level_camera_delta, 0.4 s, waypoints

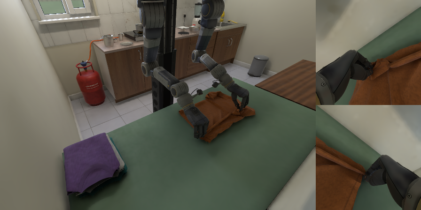R 197 529 453, 16 95 -26, 48 -31 -82, 0, tips 17 38 125, 17 51 125, 5 44 124, -13 47 121, -27 49 109. L 454 516 633, 24 94 -23, -67 34 66, 0, tips 16 -40 124, 24 -52 126, 3 -47 125, -13 -47 122, -28 -49 110. Base. Camera 1354, -1 61 79, 100 2 0

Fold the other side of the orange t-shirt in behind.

R500500500500500500501t500524490i502485494m500496497r500501500l500501500 L497500505499498499500t501478491i496513494m502506497r500500500l500499500 B500500499
